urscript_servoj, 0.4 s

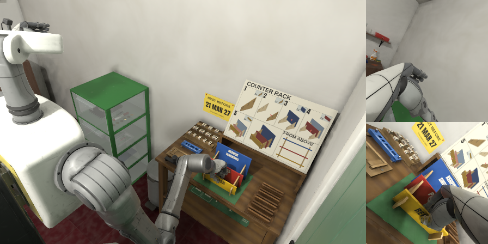R joints 10 13 -13 105 -12 -73 14, 613 -314 49, 11 -29 -95, 99 0 11, 1, tips 17 41 134, 26 57 136, 7 58 135, -11 47 60. L joints -14 67 79 137 -115 85 -84, 386 491 597, 90 -25 -35, -34 -91 -23, 104, tips 9 10 133, 25 -112 135, 6 -113 135, -11 -113 131. Torso joints 799. Base. Camera -112 -583 947, 66 45 -61, 60 -80 5
servoj([0.1682, 0.2259, -0.2296, 1.8296, -0.2060, -1.2749, 0.2420]) # right
rq_move(253) # right
set_thumb([0.017, 0.041, 0.134]) # right
set_index([0.026, 0.057, 0.136]) # right
set_middle([0.007, 0.058, 0.135]) # right
set_ring([-0.011, 0.047, 0.060]) # right
servoj([-0.2426, 1.1660, 1.3762, 2.3897, -2.0072, 1.4809, -1.4612]) # left
rq_move(0) # left
set_thumb([0.009, 0.010, 0.133]) # left
set_index([0.025, -0.112, 0.135]) # left
set_middle([0.006, -0.113, 0.135]) # left
set_ring([-0.011, -0.113, 0.131]) # left
set_torso([0.799])
set_base([0.000, 0.000, 0.0000])

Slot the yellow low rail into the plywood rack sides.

servoj([0.1657, 0.2285, -0.2343, 1.8184, -0.2059, -1.2621, 0.2505]) # right
rq_move(254) # right
set_thumb([0.017, 0.049, 0.131]) # right
set_index([0.025, 0.053, 0.134]) # right
set_middle([0.007, 0.055, 0.133]) # right
servoj([-0.2422, 1.1673, 1.3743, 2.3893, -2.0084, 1.4807, -1.4599]) # left
